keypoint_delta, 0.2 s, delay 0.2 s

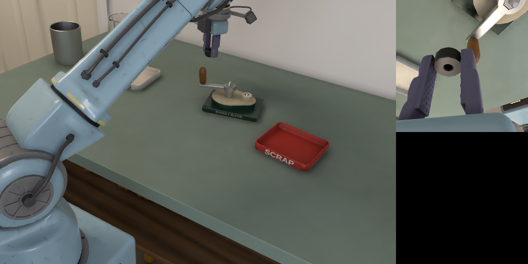R 62 394 964, 0 100 0, 50 0 -86, 27. Base. Camera 527, 3 55 83, 100 -6 0

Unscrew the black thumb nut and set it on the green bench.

R455555544518500479479500520 B500500500
